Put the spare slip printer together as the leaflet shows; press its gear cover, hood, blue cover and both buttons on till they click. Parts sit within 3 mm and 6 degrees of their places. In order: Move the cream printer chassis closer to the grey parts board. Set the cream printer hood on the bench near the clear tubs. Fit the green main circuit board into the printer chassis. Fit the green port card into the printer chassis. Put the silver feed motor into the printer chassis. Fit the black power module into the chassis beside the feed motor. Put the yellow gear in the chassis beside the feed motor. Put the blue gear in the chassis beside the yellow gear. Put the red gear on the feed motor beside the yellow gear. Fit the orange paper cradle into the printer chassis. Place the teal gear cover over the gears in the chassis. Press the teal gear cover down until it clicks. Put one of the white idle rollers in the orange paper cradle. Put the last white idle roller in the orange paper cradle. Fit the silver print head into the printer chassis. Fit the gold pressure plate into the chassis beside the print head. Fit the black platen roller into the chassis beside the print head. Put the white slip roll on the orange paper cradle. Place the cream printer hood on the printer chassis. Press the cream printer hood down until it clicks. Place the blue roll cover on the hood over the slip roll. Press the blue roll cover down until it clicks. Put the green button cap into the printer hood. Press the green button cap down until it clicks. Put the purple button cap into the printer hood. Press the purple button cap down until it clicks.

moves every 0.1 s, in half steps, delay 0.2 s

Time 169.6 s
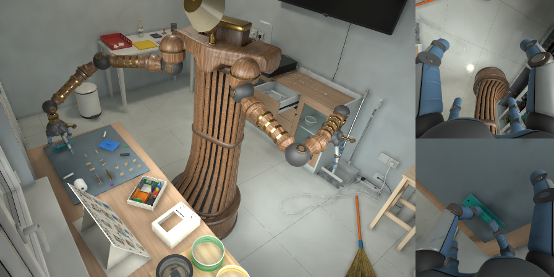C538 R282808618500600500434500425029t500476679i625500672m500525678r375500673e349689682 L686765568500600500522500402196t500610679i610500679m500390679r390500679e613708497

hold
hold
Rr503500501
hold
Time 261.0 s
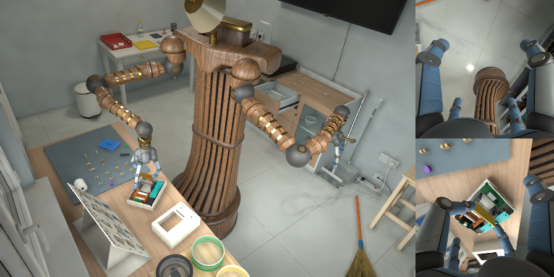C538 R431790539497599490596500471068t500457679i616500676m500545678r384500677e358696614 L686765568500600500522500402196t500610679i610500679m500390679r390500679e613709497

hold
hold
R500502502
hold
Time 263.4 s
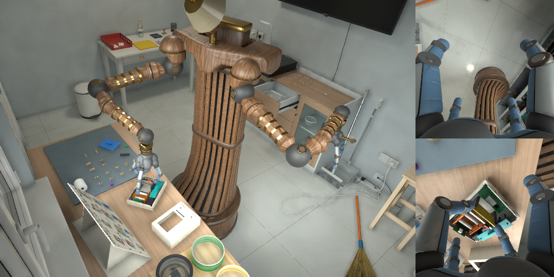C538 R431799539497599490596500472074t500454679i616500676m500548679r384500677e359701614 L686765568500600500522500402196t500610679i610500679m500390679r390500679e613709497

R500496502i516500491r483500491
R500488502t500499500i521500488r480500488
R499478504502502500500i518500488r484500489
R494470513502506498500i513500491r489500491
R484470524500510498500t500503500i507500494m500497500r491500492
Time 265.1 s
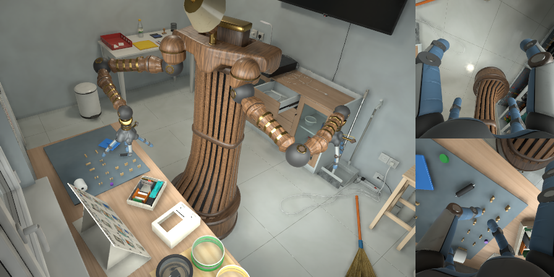C538 R393794591496600497538499407026t500478677i645500659m500523678r355500658e349697678 L686765568499600500522500402196t500610679i610500679m500390679r390500679e613709497

R467540544502522500500t500499502i502500498m500501502r498500498
R487534518t500497502i504500496m500503502
R497520506t500501500i501500499m500499500r494500495
R500506502500500500500t500499501i503500498m500503502r495500496
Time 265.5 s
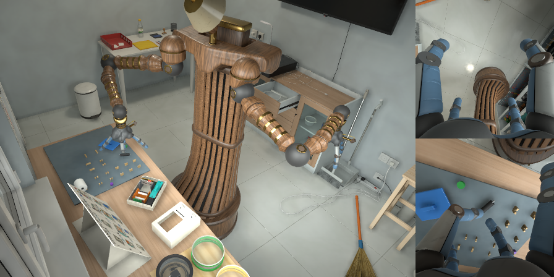C538 R384804604497600499516500401020t500479678i643500660m500519677r360500663e354701698 L686765568500600500522500402196t500610679i610500679m500390679r390500679e613709497

Rt500498501m500503502r495500496
hold
R502502502
R500518502
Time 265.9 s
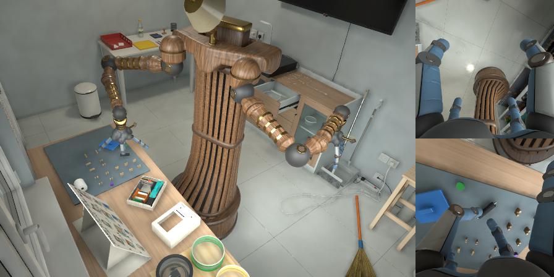C538 R384804604497600499516500401023t500479679i646500658m500521679r355500659e354701698 L686765568500600500522500402196t500610679i610500679m500390679r390500679e613709497

R500532500r498500498
R500532500
R500524502
hold
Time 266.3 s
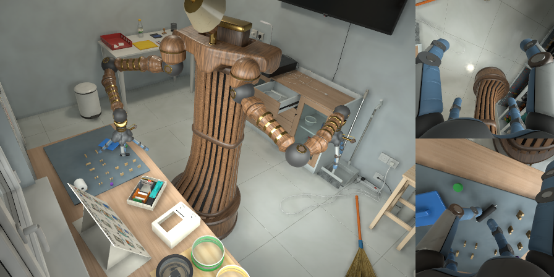C538 R384809604497600499516500401024t500478679i645500658m500522679r356500659e354704697 L686765568500600500522500402196t500610679i610500679m500390679r390500679e613709497

Rr497500497
Rt500504500m500495500r498500498
R500504502
Rt500505500m500495500
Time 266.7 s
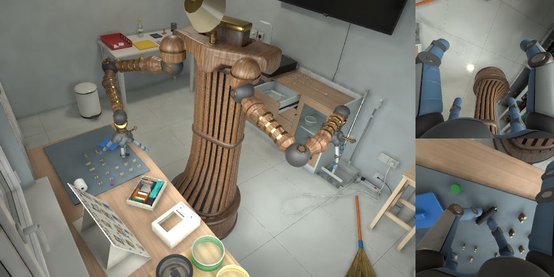C538 R384811604497600499516500401023t500478679i645500658m500521679r356500660e355705697 L686765568500600500522500402196t500610679i610500679m500390679r390500679e613709497

Rt500505500m500495500
R499504506t500505500m500494500
Rt500505500
Rt500501499m500496498
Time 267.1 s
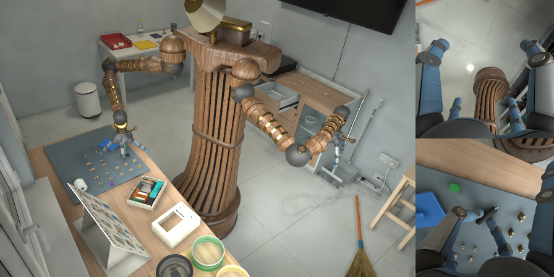C538 R384811603497600499516499401014t500484679i645500658m500518680r357500660e355706697 L686765568499600500522500402196t500610679i610500679m500390679r390500679e613709497

Rt500503497i498500501m500492495r500500499
Ri495500504r503500502
Rt500505498i494500505r504500503
R499500504i497500503m500493497r502500502
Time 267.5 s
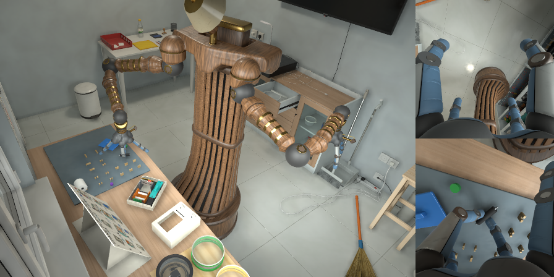C538 R384811603497600499516499401011t500485678i640500663m500516679r361500664e355706698 L686765568500600500522500402196t500610679i610500679m500390679r390500679e613709497

R499496504i499500501r500500499
R499488504r499500499
R500480502i499500501r501500500
R500478502r506500504
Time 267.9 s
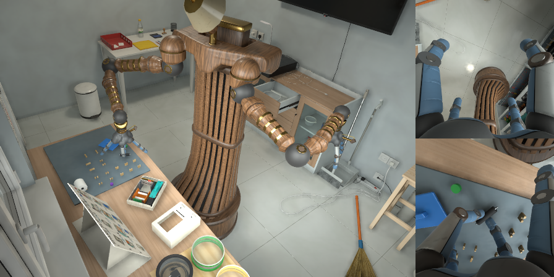C538 R384811604497600499516500401011t500486679i636500666m500516679r365500667e355705697 L686765568500600500522500402196t500610679i610500679m500390679r390500679e613709497

R502482502
R502488502r506500504
R500494502
hold
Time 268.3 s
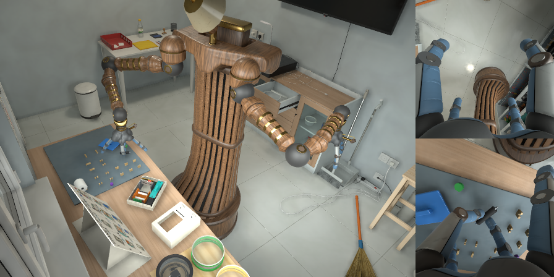C538 R384806604497600499516500401011t500486679i635500667m500516679r370500670e354703698 L686765568500600500522500402196t500610679i610500679m500390679r390500679e613709497

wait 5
R500500502
hold
hold
R502492502
R502482500
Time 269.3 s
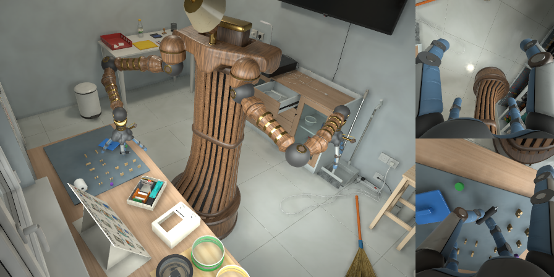C538 R384806604497600499516500401011t500486679i635500667m500516679r372500671e354703698 L686765568500600500522500402196t500610679i610500679m500390679r390500679e613709497

R503472496502502500500
R507466491504502501500e488478472
R513460478508504501500
R521458465512506502500
